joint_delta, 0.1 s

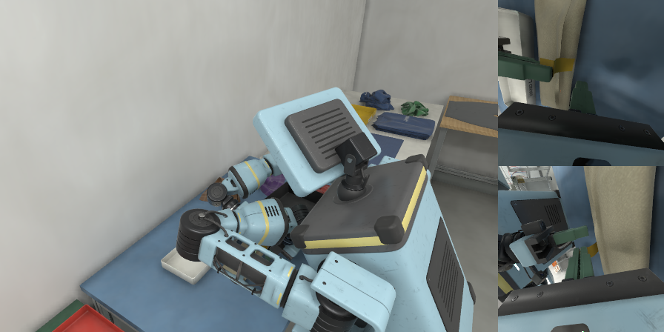R joints 124 6 -108 70 152 -105 -28, 394 -10 64, -87 1 -50, 50 0 -87, 2. L joints 130 8 -101 135 69 -93 38, 347 13 27, 45 1 -89, -89 0 -45, 0. Torso joints 363. Base. Camera -28 707 821, 47 -72 -50, -84 -54 -1

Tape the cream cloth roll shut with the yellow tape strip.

R498499500494498496497501 L490466493465483501498503 B500500500
